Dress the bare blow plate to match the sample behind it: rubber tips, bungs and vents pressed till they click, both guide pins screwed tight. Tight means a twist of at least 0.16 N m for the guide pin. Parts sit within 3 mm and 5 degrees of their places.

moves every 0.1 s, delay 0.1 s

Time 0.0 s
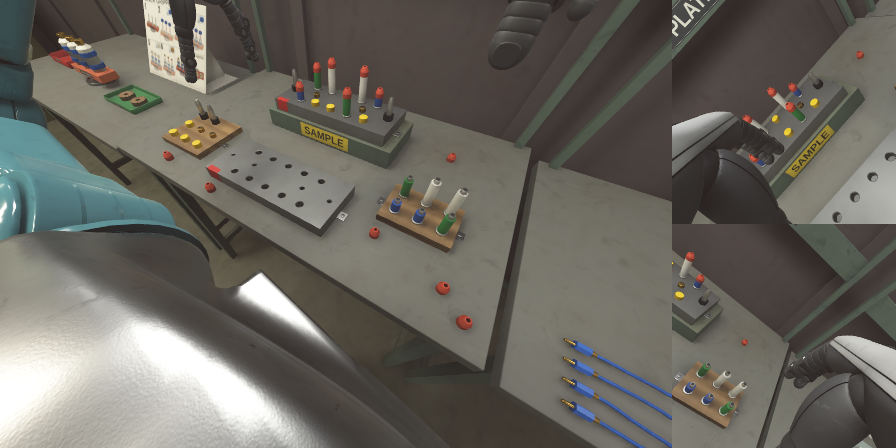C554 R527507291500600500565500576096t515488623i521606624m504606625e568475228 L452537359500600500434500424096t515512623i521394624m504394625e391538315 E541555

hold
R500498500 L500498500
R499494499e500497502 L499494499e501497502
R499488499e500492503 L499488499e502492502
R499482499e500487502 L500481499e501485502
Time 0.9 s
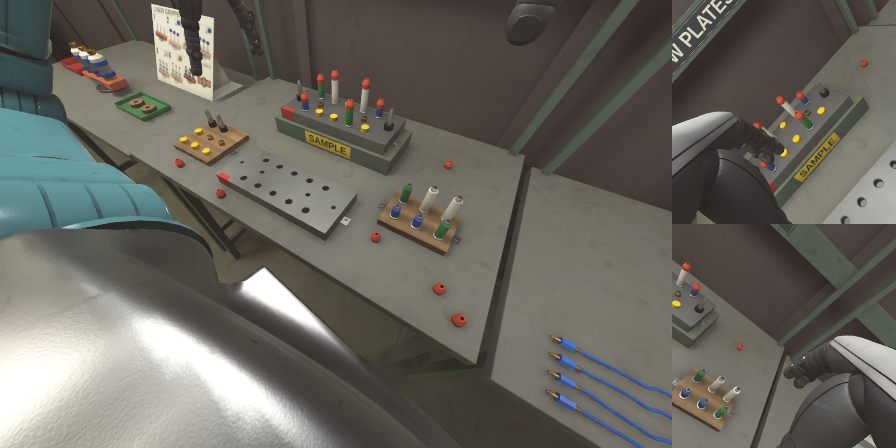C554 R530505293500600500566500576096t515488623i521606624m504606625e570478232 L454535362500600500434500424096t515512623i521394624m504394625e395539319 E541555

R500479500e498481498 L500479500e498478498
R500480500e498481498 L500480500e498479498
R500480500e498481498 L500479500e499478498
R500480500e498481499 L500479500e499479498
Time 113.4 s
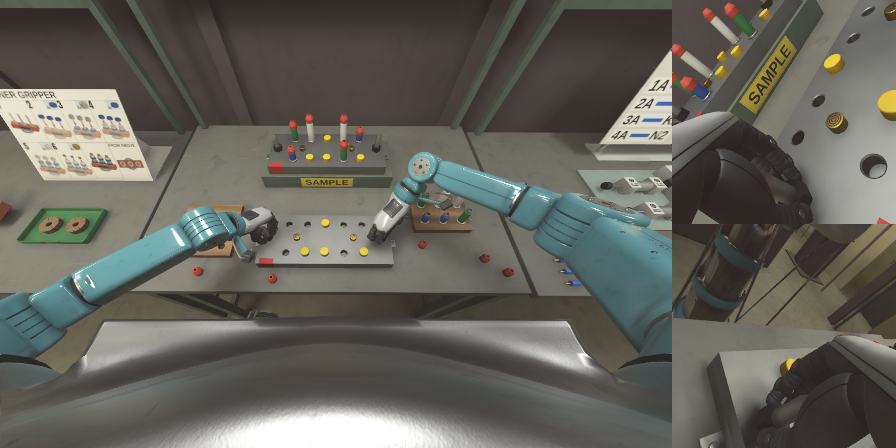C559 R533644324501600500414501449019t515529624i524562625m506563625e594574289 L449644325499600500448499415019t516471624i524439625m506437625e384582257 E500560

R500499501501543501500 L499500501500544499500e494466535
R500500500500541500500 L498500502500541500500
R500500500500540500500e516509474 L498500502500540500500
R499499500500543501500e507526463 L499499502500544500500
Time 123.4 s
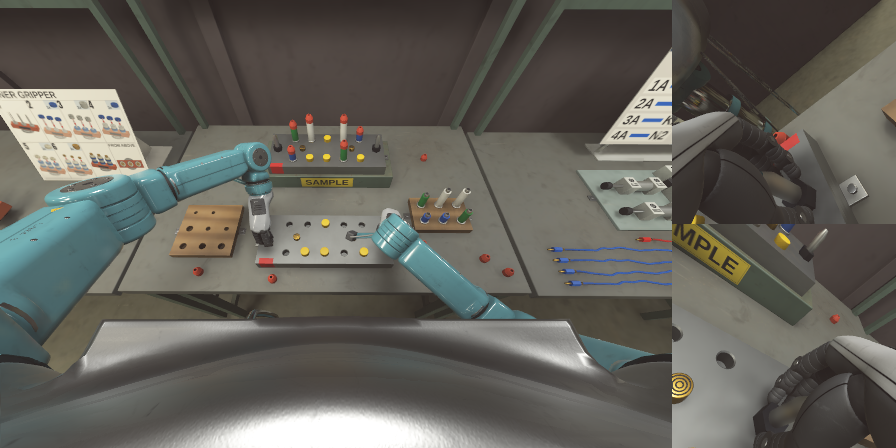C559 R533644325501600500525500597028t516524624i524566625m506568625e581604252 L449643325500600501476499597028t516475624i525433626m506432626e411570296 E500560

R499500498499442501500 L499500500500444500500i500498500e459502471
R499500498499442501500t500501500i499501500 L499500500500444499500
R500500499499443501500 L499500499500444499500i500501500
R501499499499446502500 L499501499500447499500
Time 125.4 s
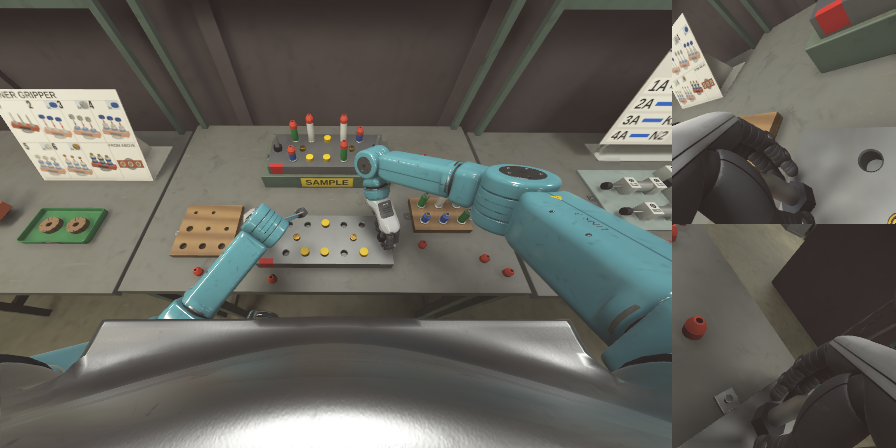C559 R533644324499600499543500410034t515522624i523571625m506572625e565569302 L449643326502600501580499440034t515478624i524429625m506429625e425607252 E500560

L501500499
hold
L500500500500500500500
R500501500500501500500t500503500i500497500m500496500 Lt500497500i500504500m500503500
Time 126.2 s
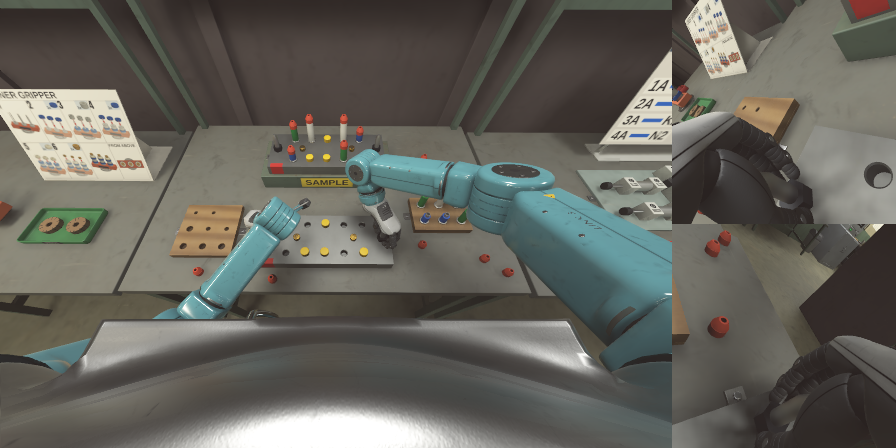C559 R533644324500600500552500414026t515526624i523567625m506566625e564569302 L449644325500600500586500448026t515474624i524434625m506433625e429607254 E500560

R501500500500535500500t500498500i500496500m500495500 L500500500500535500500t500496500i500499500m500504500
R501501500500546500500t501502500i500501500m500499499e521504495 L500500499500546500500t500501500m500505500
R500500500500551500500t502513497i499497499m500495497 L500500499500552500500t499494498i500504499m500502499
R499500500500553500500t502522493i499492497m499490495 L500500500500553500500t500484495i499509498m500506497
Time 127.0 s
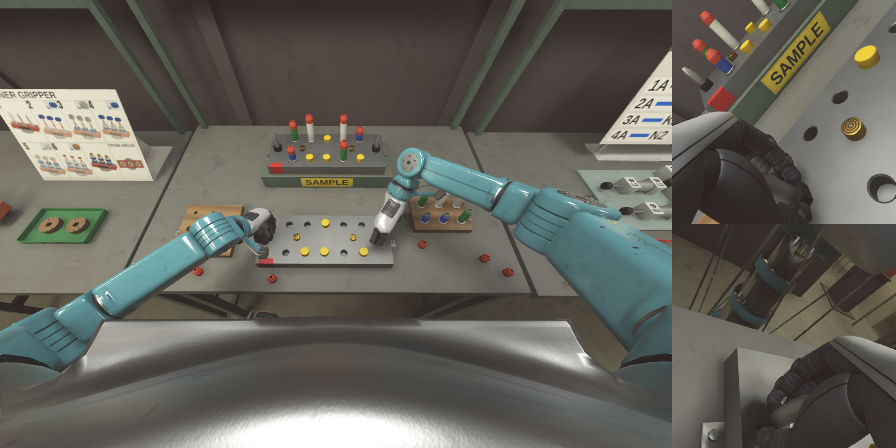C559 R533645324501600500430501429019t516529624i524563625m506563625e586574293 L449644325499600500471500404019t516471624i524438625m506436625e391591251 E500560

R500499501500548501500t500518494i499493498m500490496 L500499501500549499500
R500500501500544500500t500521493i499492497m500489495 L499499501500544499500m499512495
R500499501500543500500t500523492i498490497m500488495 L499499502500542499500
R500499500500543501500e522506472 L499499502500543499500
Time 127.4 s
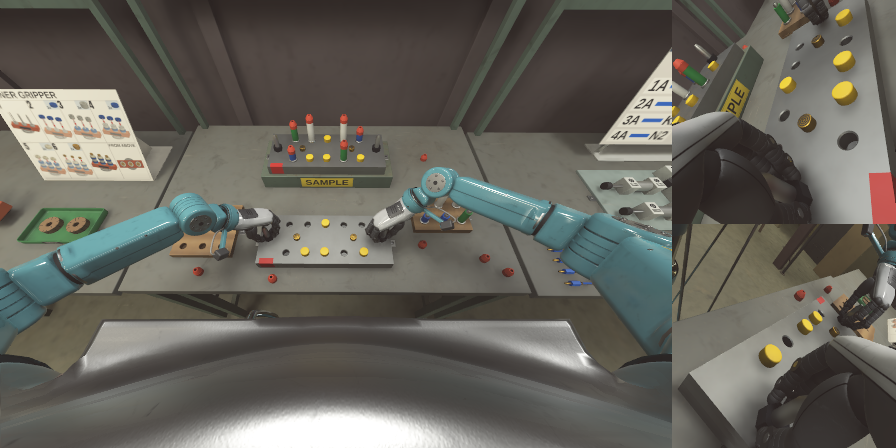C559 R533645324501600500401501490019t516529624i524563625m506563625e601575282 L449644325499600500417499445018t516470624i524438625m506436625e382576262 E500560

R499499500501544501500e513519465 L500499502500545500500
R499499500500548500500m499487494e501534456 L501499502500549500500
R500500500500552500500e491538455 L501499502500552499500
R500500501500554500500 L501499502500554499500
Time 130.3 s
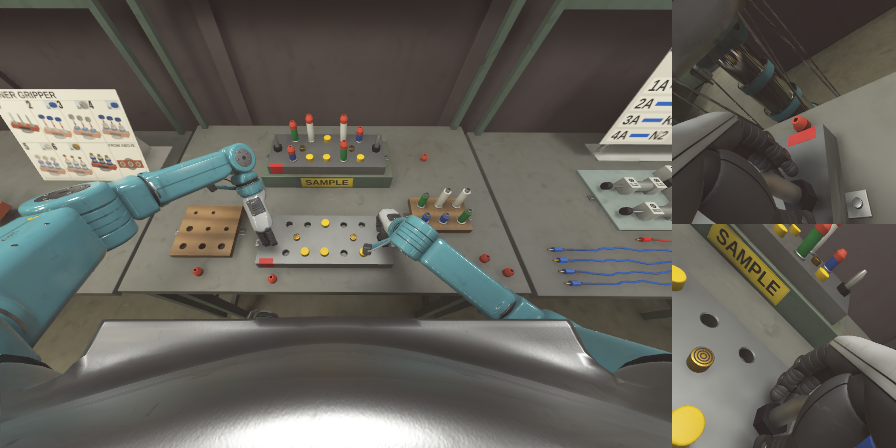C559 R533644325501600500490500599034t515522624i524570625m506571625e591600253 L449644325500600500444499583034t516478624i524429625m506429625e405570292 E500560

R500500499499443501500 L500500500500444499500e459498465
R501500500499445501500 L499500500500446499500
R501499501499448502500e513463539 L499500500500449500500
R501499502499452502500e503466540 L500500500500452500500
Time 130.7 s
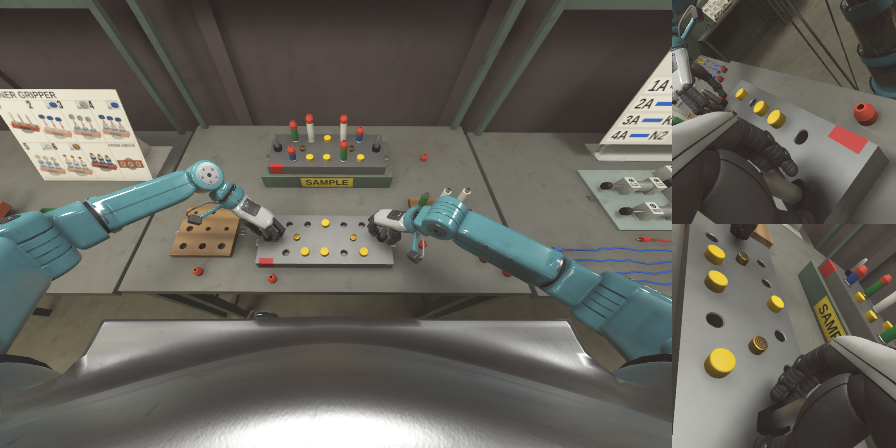C559 R533645324502600500420502560035t515522624i524571625m506572625e606585265 L449644325499600500401500516034t516478624i524429625m506429625e388570279 E500560

R502498502500456501500 L501500499501455499500e482498474
R501498501500457501500 L501500498501458499500e489511471
R499499500499456501500 L502500498501458499500e498526466
R499500501499455501500 L502500499501456500500e508537462
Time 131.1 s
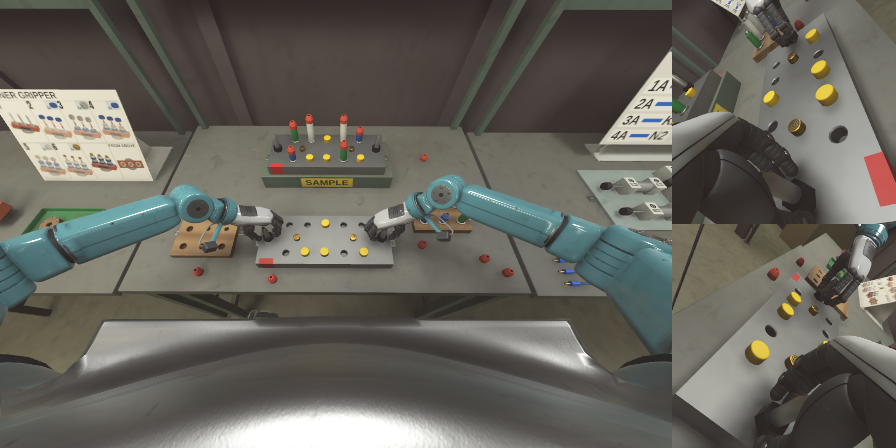C559 R533644324501600501400501499035t515522624i524571625m506572625e604576279 L449644325500600499412499452034t516478624i524429625m506429625e381571268 E500560

R499500501499452500500 L500500500501452500500
R500500500500448500500 L499500501501447500500
R500499500500445500500 L499499501501444501500
R500500501500444499500 L500499501500443501500
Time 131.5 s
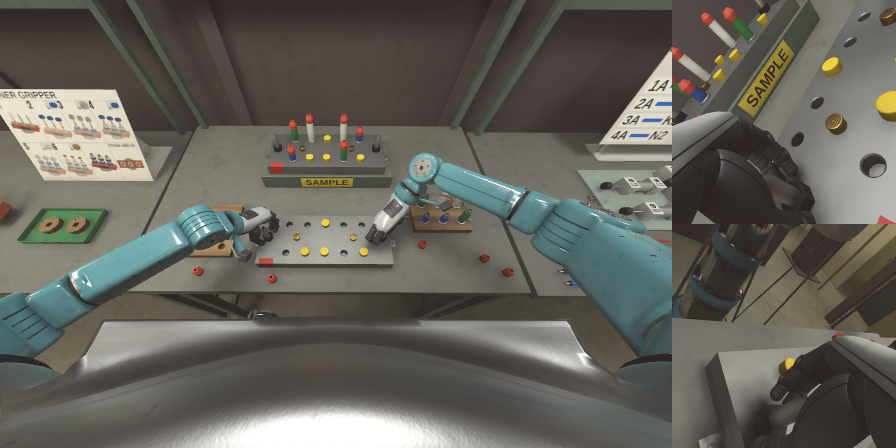C559 R533644324500600500424500434035t515522624i524571625m506572625e590575290 L449644325501600499463500407034t516478624i524429625m506429625e386586254 E500560

R500500501500444499500e454488523 L500500500500443501500
R500500500500444499500 L500500500500443501500
R500499501500444499500 L501500499500444501500
R500500501501444498500 L501500499500444501500
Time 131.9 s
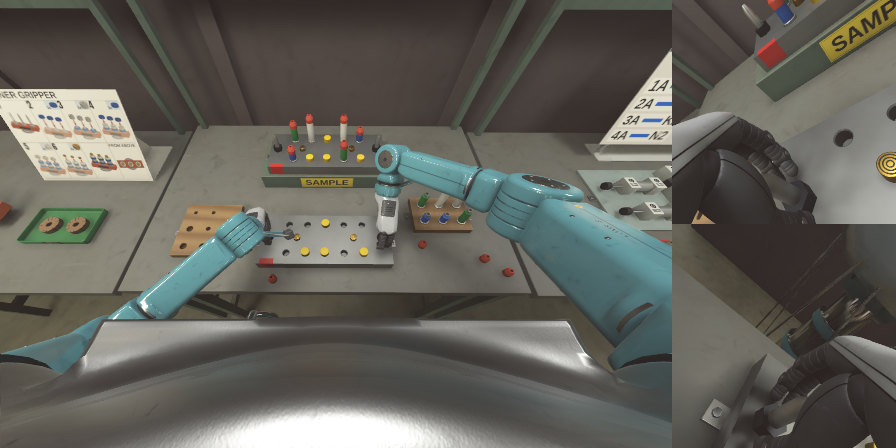C559 R533644324499600500496500400035t515522624i524571625m506572625e572571300 L449644326501600500543499410034t516478624i524429625m506429625e408602250 E500560

R500500501501452499500 L502500499499452502500e550508519
R500500501500473499500 L502499499499473502500
R500500500500491499500
L501500499500499500500
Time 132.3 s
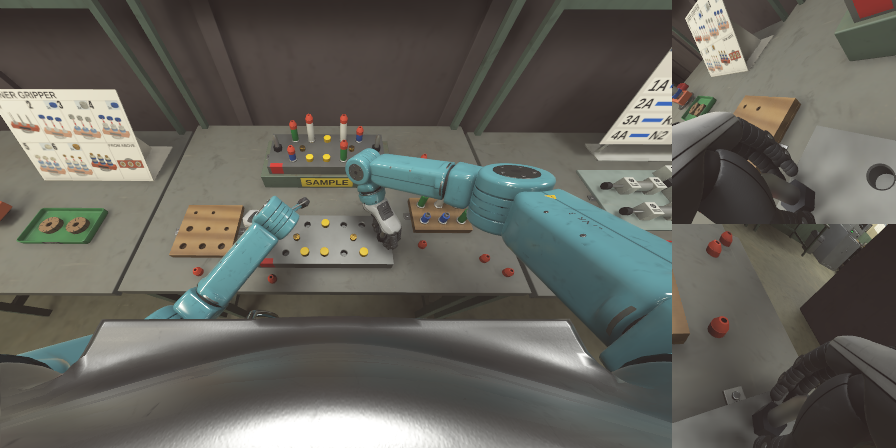C559 R533644324500600499556500417035t515522624i524571625m506572625e564569302 L449643325500600500588500453034t516478624i524429625m506429625e428606255 E500560

L501500500500500500500
Rt500502500i500499500m500498500 L501500500t500498500i500501500m500501500
R501502500500502500500t500505500i500496500m500495500 L500501500500502500500t500495500i500505500m500505500
R500503500500504500500m500495500 L500502500500504500500
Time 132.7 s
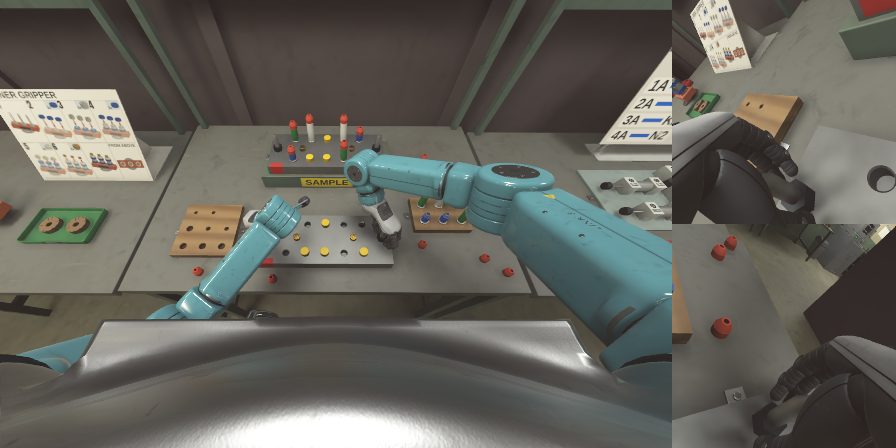C559 R533644324500600500557500418034t515522624i524571625m506571625e564569302 L449643325500600500589500454034t516478624i524429625m506429625e428606255 E500560

R500502500500510500500t500504500i500496500m500495500 L500502500500510500500t499496500i500505500m500505500
R500500500500518500500t500504500i500496500m500495500 L500501500500518500500t499496500i500505500m500505500
R501500500500530500500t500504500i500496500m500495500e510501498 L500500500500530500500i500505500m500499500e466494492
R500500500500542500500t500499500i500496500m500497500 L500500500500542500500t500494499i499503499m500503499
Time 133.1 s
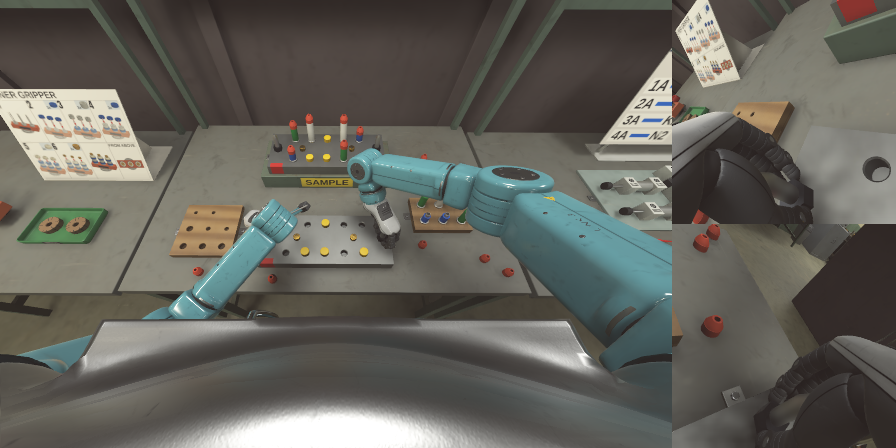C559 R533645324500600500544500410024t515527624i524566625m506565625e565570301 L449644325500600500581500441024t515473624i524434626m506434625e424606253 E500560

R501500500500550500500t501503499i500499500m500499499 L500500500500549500500t501485496i498506498m500507497
R501500500500553500500t503514496i499496498m500494497 L499500499500553500500t502475491i498509496m499512495e442474495
R501500500501554500500t504524493i498492497m499490496 L499500500500554500500i499510497
R501500500500554500500t505527490i498489496m499489495e545507480 L499499500500554500500t501476491i499511497m499512496
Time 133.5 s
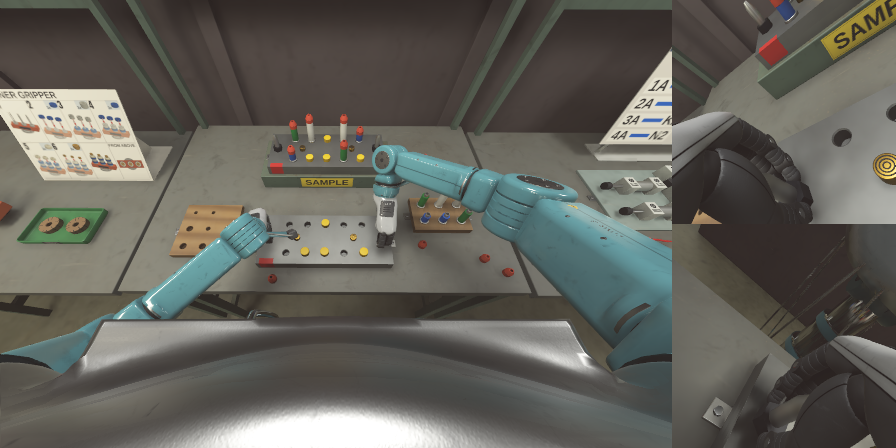C559 R533645324501600500479500402021t513527624i524564625m506563625e574572298 L449644325500600500527500404019t517470624i523437625m506436625e403599250 E500560

R501500499500554501500t504526491 L499499501500554499500t500476491
R501500499500554501500m500489495 L499500501500554499500
R500499499500551501500 L499499501500550499500t499476491
R500499499500547501500e536500473 L500499501500547499500e484462533
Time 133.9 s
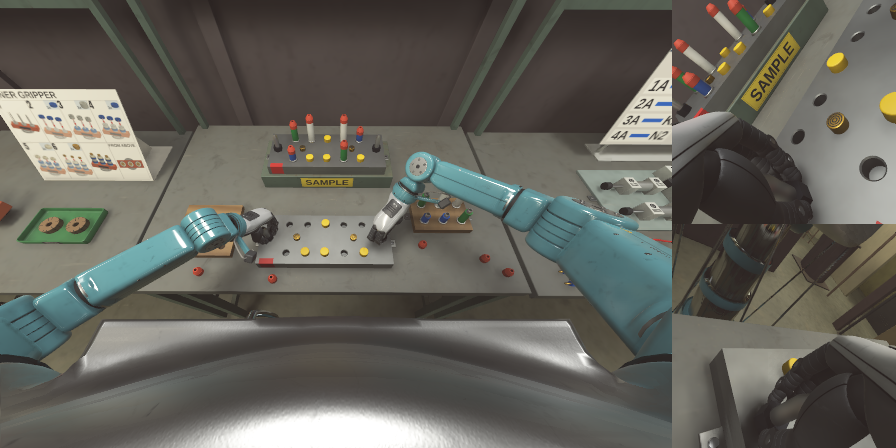C559 R533645325501600500416501445019t514529624i523563625m506562625e593576288 L449644325499600500450499413017t517469624i524439625m505436625e385583256 E500560

R500499499500544500500 L499500502500544499500e492464537
R500500499500542500500 L499500503500541500500
R500500498500541501500e517510471 L499499503500540500500
R499499498500542501500e508523463 L500499503500543500500
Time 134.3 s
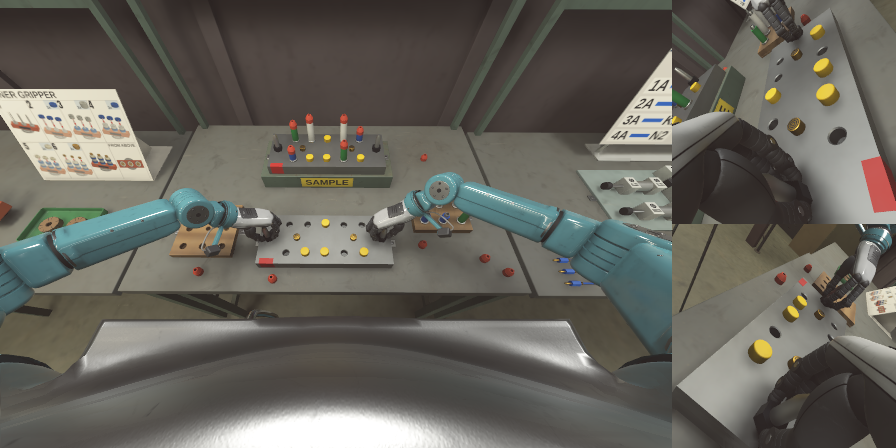C559 R533645325501600500400501508019t514529624i523563625m506562625e605575279 L449644325499600500408499460017t517470624i524439625m505436625e381570269 E500560

R499500498500546500500 L500499503500546499500
R499500498500549500500e494530464 L501499503500550499500
R499499498501552500500 L502499503500552500500t498476491m501512495
R498499499501554500500 L502499502500554500500
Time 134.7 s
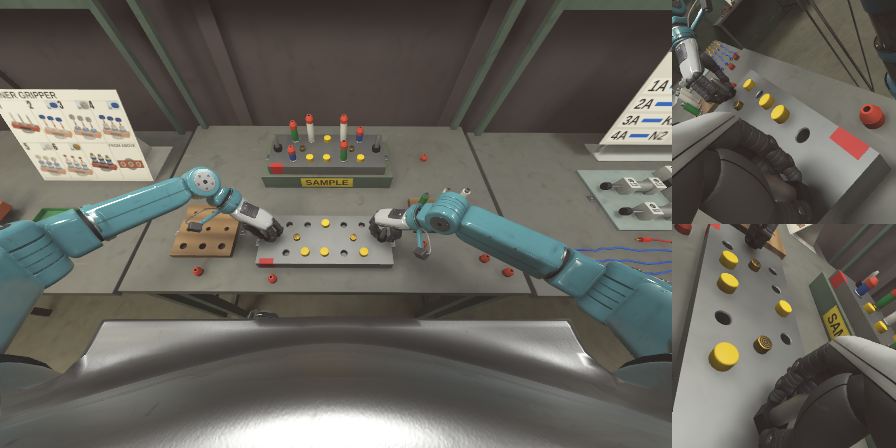C559 R533645325501600499425501566019t513529624i523563625m506562625e606586264 L449645325500600500403500524017t517469624i524439625m505436625e390572279 E500560

R498499500501554500500 L502499502500554500500
R499499500501554500500t509525492i498489497 L503499502500554500500e542494532
R500499500501555500500 L503499501500555501500
R500499500501548500500t514525492i498490497m499486495 L503499501500547501500
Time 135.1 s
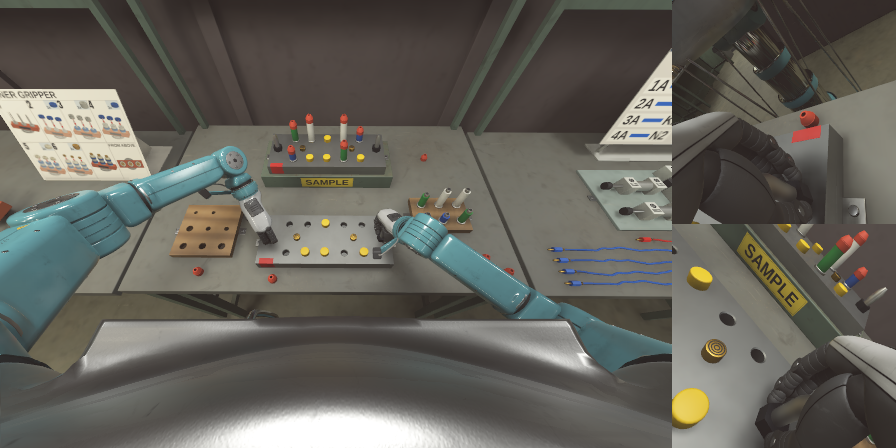C559 R533645324500600499492501600018t508530623i524562624m507563625e591600253 L449644325501600500447500585017t518470624i524439625m506436625e405571292 E500560

R500500500500486500500e515493503 L500500500500486500500t494476491m500511495
Rt519525492m499485494
R500500499500485500500
hold
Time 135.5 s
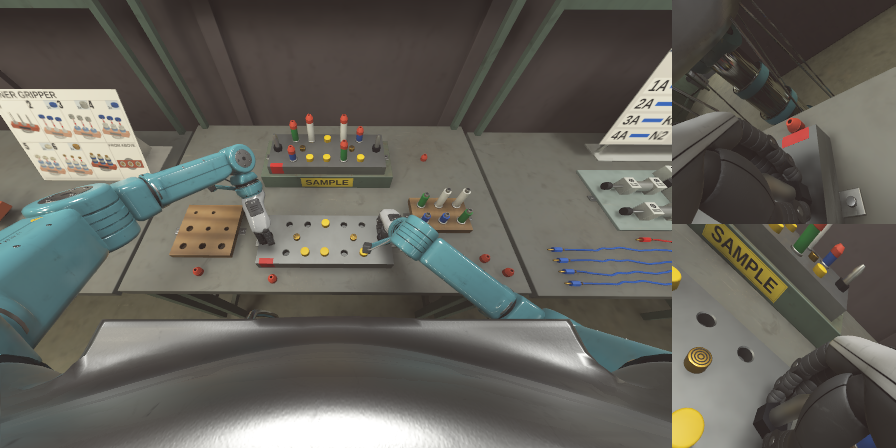C559 R533645325500600500500500600018t510529624i524563625m507562625e589602252 L448644325501600500454500589017t515469624i524439625m507435625e407571293 E500560

hold
R498499499500502500500t510517495i498492498m499492497 L503500501500504500500
R497498499t502504499i500498499m500498499 L504500501500510500500
Rt500499500i500501500m500501500 L504500501500521500500
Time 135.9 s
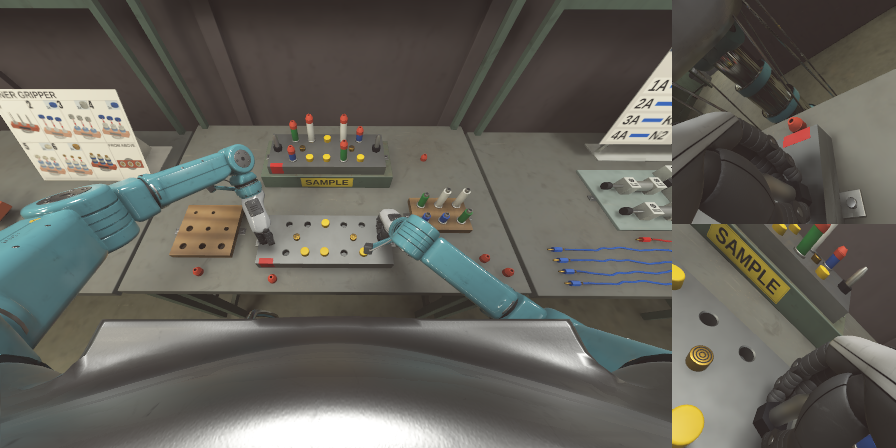C559 R533645325500600499501501600019t510529624i524563625m507563625e589602252 L448644325500600500455500589017t515469624i524439625m507435625e407571293 E500560

R497499499501498501500t501498500i500501500 L504500500500532500500
R498499499501491501500t501498500i500502500m500501500 L503500500500543500500
R499499499500485500500t502498500i500503500m500502499 L503500500500548500500e524492513
R500499500500484500500t502494500i500507500m500507499 L502500500500539501500t491476491
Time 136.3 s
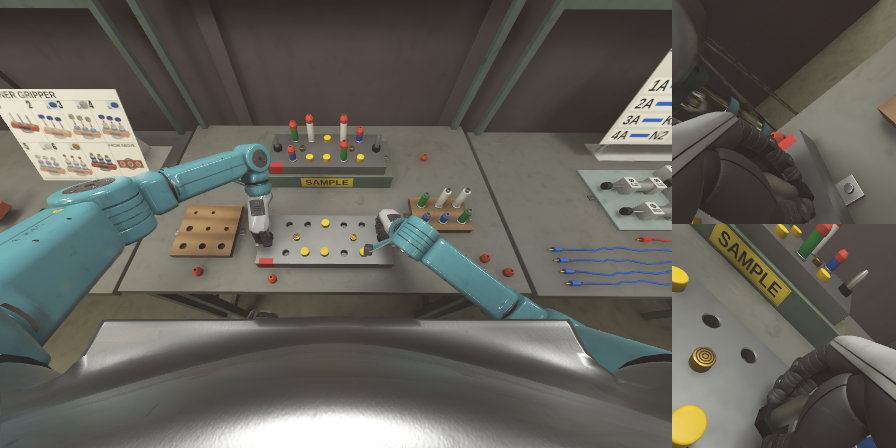C559 R533645324500600500496500600024t509526624i525565625m507565626e590601252 L449644325501600500495500600017t521470624i524438625m506437625e415570297 E500560

R500500500500506500500t504491500i499510500m500512499 L499500500500484500500t486477491m500510496
Rt504493500i499507500m499509500 Lt482478491i498513496
Rt503497500m499504500
Li499510496
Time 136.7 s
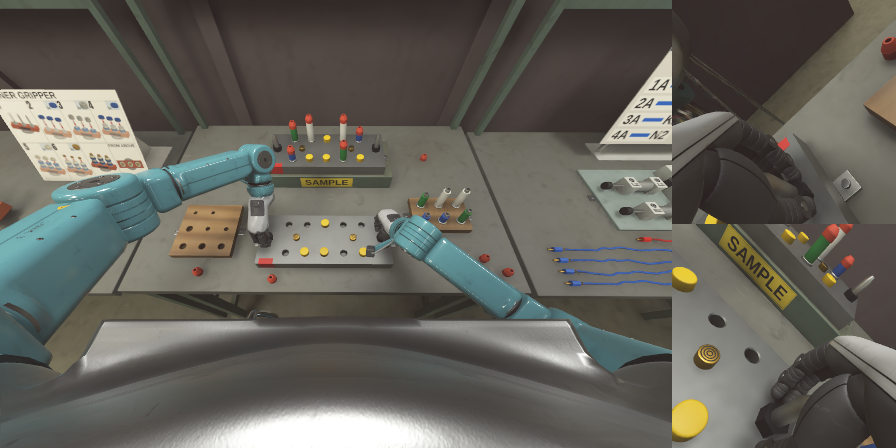C559 R533644324500600500495500600042t513518624i524574625m507576625e590601252 L449644325501600500498500600017t521469624i524438625m506437625e415570298 E500560

Rm500499500
R500495500t501501500i500499500m500498500 Lt494487496i499505499m500506498
R500485500 L502499500500502501500t499499500i499500500m500501500
R501472501 L502499500500502502500t500501500i499499500m500499500
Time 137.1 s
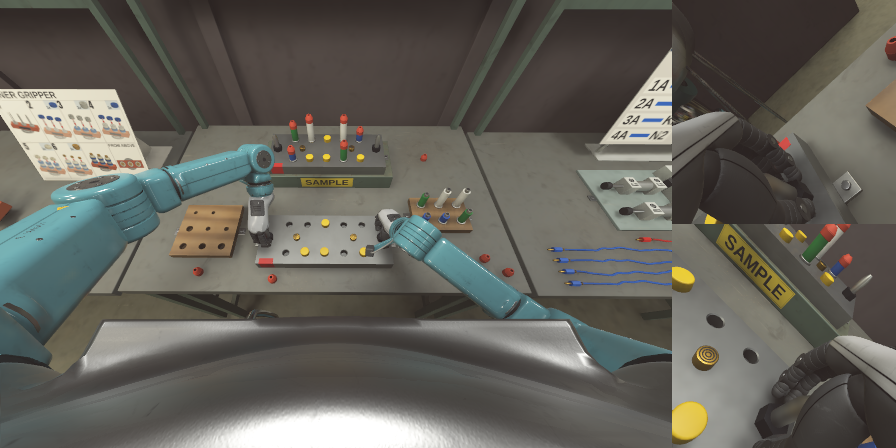C559 R533644324500600500495500600042t515518624i524575625m506575625e590601252 L448644325501600500497500600017t520470624i524438625m506437625e415570298 E500560

R502460502 Lt499501500i500499500m500498500
R510460509500499500500 L501499500500498500500t498501500i500498500m500497500
R526475522500497500500 L500499500500492500500t498502500i500498500m500497500
R538490533500496500500e526480513 L500500500500481500500t496508500i500491500m500492500
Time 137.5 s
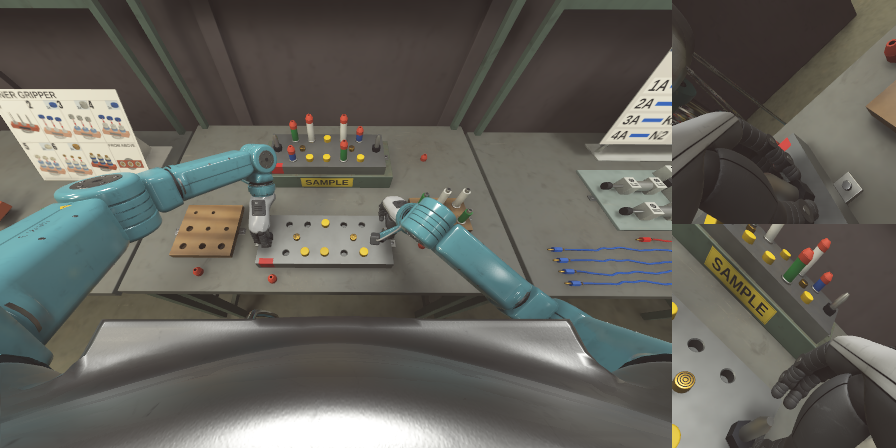C559 R534630326500600500495500600040t515519624i524574625m506574625e592599256 L449644325500600500498500600022t522472625i524436625m506434625e416570298 E500560

R543499538500496500500 L501500500500468500500t495513499i500488500m500490500
R543503538500497500500 L500500500500458500500t496509500m501492500
R542505537500497500500 L499500500501455500500
R542506537500496500500 L499500500501454500500t499500500
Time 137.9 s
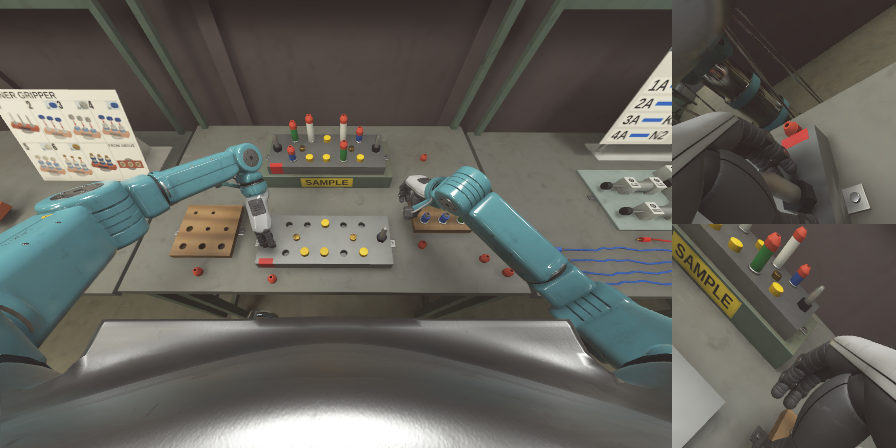C559 R551628340500600500489500599040t515519624i524574625m506574625e601591261 L449644325499600500457500590044t517483624i524425625m506424625e408571294 E500560

R541508536501496500500 L499500500500454500500
R534511530 L499500500500454499500
R520516517501499500500 L499500500501454499500t499500500e467498470
R508515506500499500500 L500496500501462499500
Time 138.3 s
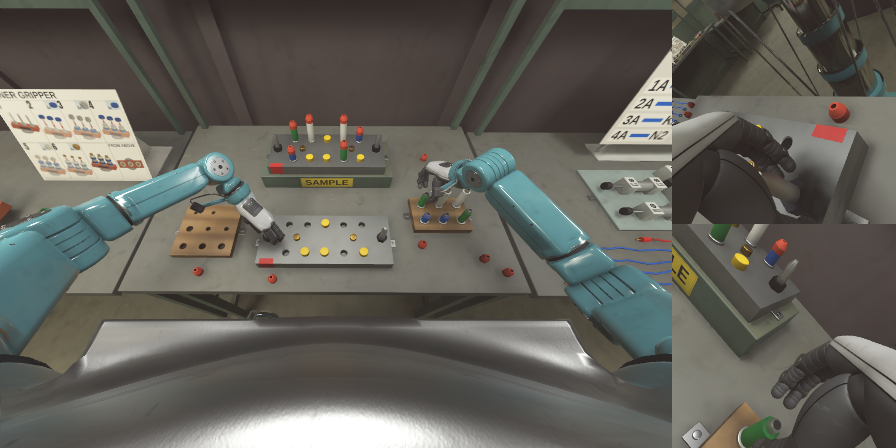C559 R568631355500600500484500599040t515519624i524574625m506574625e604586266 L449644325499600500410499544045t516483624i524423625m507423625e394573283 E500560

R501509501 L500486499500480499500
L500474500
L500462501500499500500
R500500500 L496460500500496500500
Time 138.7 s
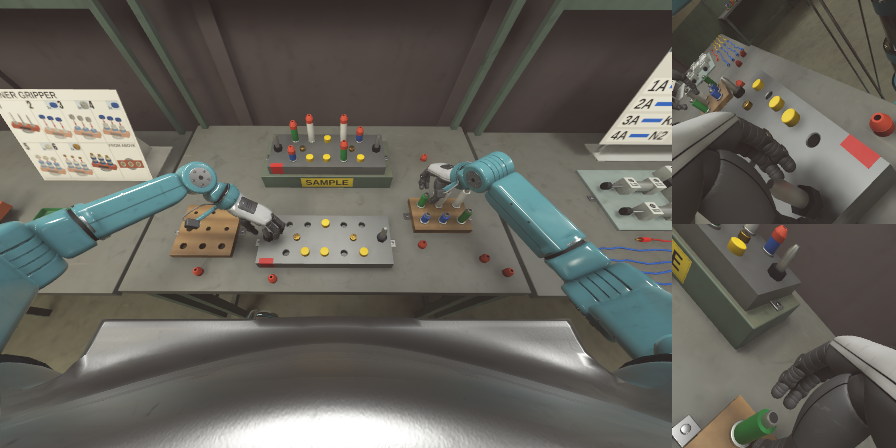C559 R570635357500600500483500599040t515519624i524574625m506574625e604586267 L449638325499600500401499511045t515484624i524423625m507423625e386570276 E500560

L488469499500489500500
L481481500500483500500
L477487501500481500500
L475489500500481499500
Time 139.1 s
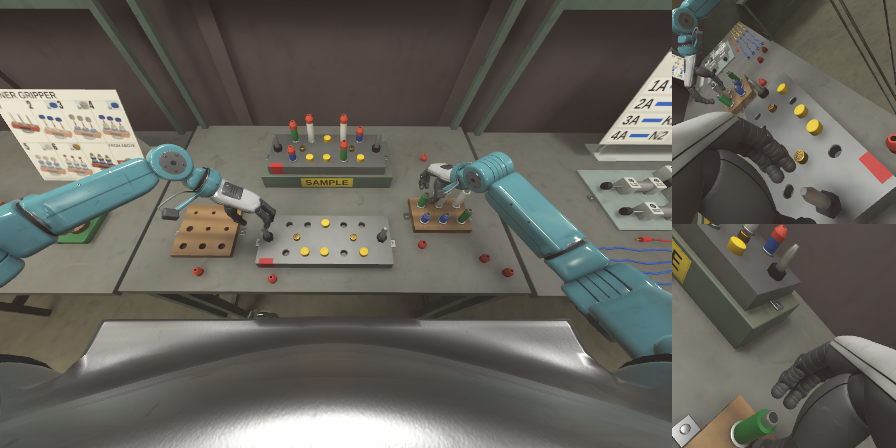C559 R570635357500600500483500599040t515519624i524574625m506574625e604586267 L444625325499600500400499496045t515484624i524423625m507423625e379563272 E500560

L475490500500482499500
L475491500500482500500
L475491501500481500500
L475491501500481500500
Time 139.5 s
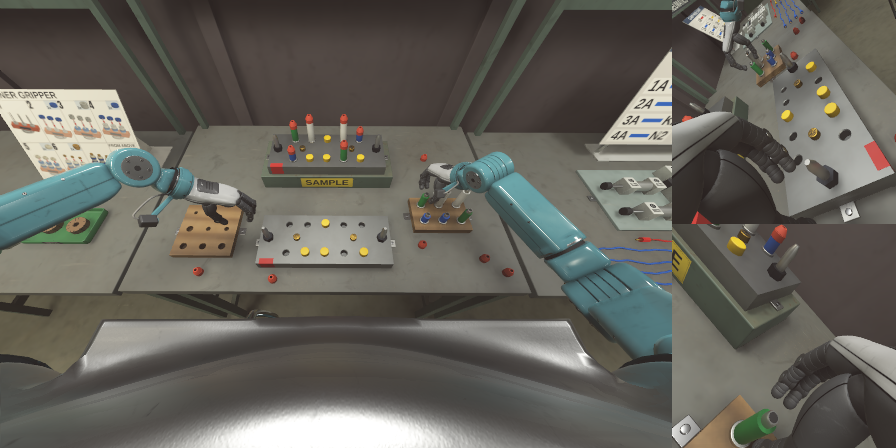C559 R570635357500600500483500599040t515519624i524574625m506574625e604586267 L434621325499600500405499469045t515484624i524423625m507423625e372557263 E500560

L475492500500481500500
L475492500500481500500
L474492501500482500500
L474492501500482500500
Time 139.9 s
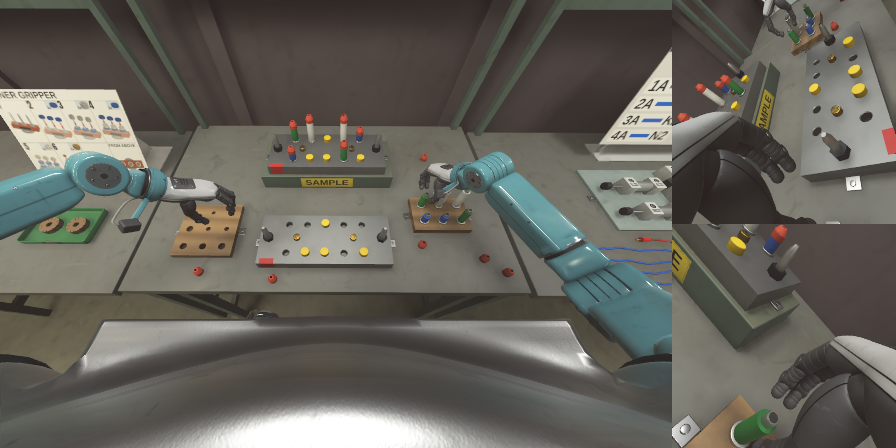C559 R570635357500600500483500599040t515519624i524574625m506574625e604586267 L423617326500600500417500444045t515484624i524423625m507423625e367550255 E500560

L474492501500481500500
L474492501500481500500
L474492500500481500500
L474493500500481501500
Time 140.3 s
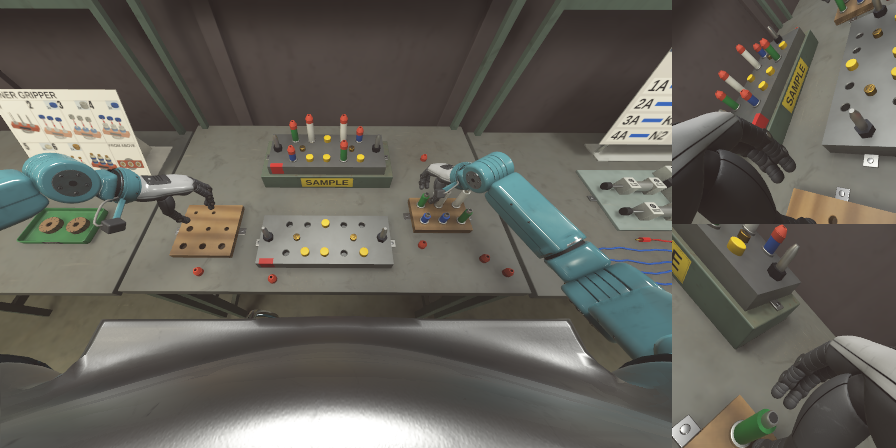C559 R570635357500600500484500599040t515519624i524574625m506574625e604586267 L412614326500600500435500424045t515484624i524423625m507423625e365544248 E500560

L474493500500481501500
L475493501500482500500
L475494501500482500500
L478496501501484500500
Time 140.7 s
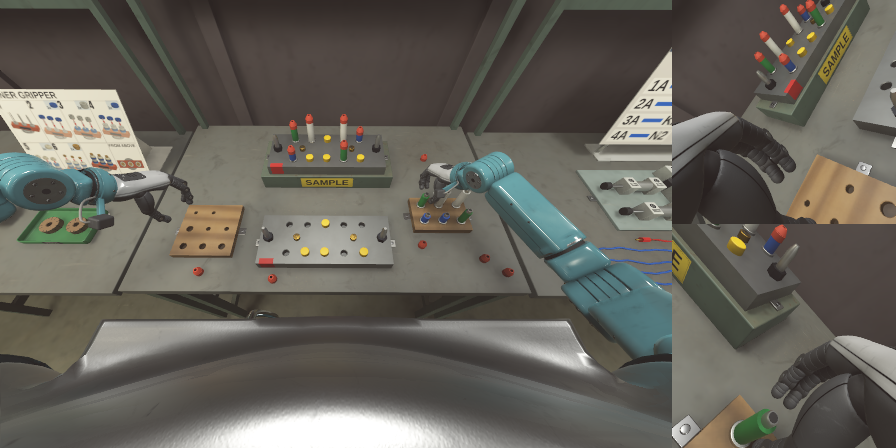C559 R570635357500600500484500599040t515519624i524574625m506574625e604586267 L401611326499600500459499409045t515484624i524423625m507423625e363538243 E500560

L483499500501488500500
L490501500500493500500
L495501500
hold
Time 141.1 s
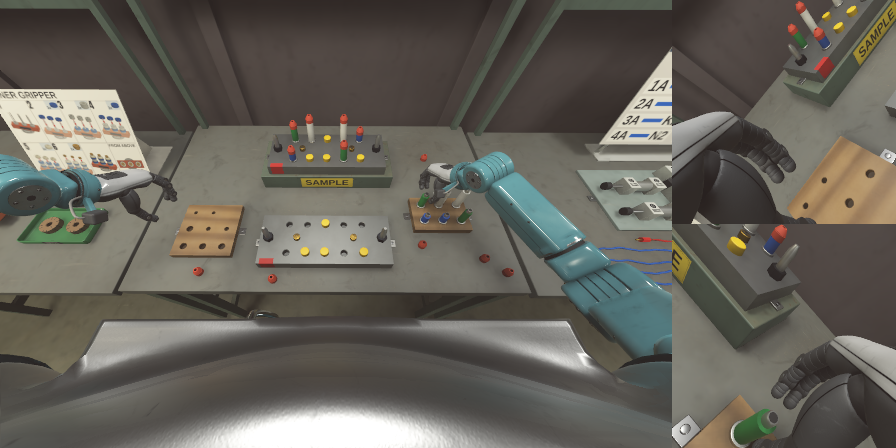C559 R570635357500600500484500599040t515519624i524574625m506574625e604586267 L394610327500600500476500403045t515484624i524423625m507423625e363535241 E500560

hold
L500500500500499500500
hold
hold
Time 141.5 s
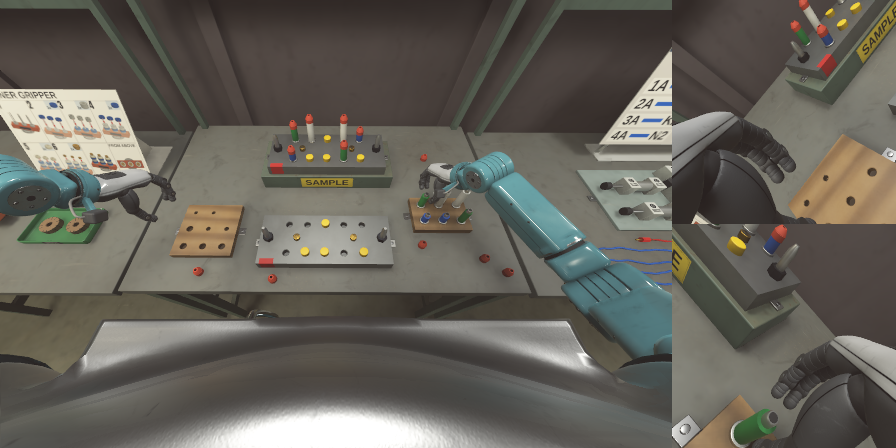C559 R570635357500600500484500599040t515519624i524574625m506574625e604586267 L394610327500600500477500403045t515484624i524423625m507423625e363535241 E500560

hold
hold
hold
L500502500
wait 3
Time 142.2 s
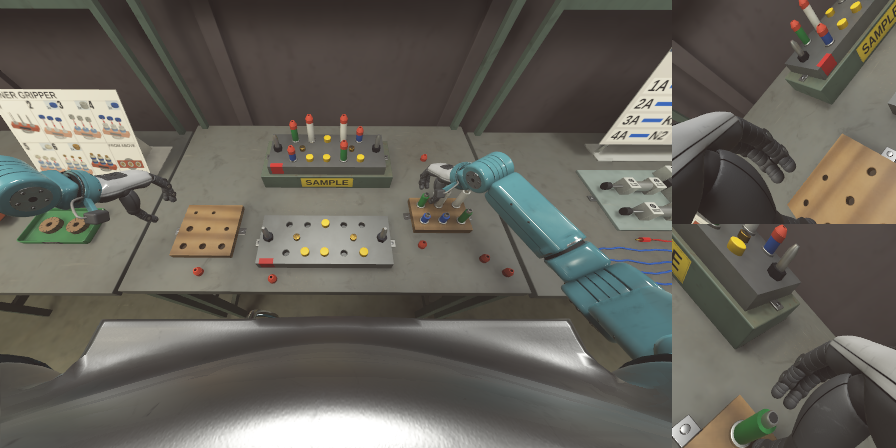C559 R570635357500600500484500599040t515519624i524574625m506574625e604586267 L394610327500600500477500403045t515484624i524423625m507423625e363536241 E500560

R500506500t500504500i500496500m500496500
R499511500t500509500i500490500m500490500
R499512500t500511500i500489500m500488500
R500509500t500510500i500490500m500489500
